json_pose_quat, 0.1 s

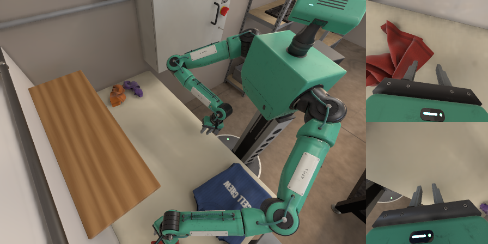R 369 -24 915, 28 -11 -95, 88 -36 30, 27. L 768 389 840, 31 11 -95, 33 -95 0, 50. Base. Camera 726 430 1776, -24 -53 -81, -94 35 5
{"right": {"position": [0.369, -0.024, 0.915], "rotation": [0.126, 0.819, 0.553, 0.087], "gripper": 0.027}, "left": {"position": [0.768, 0.389, 0.840], "rotation": [0.027, -0.973, -0.163, -0.161], "gripper": 0.050}, "base": [0.000, 0.000, 0.000]}

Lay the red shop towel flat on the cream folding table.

{"right": {"position": [0.368, -0.024, 0.915]}, "left": {"position": [0.785, 0.394, 0.828], "rotation": [0.024, -0.975, -0.156, -0.158]}, "base": [0.000, 0.000, -0.001]}
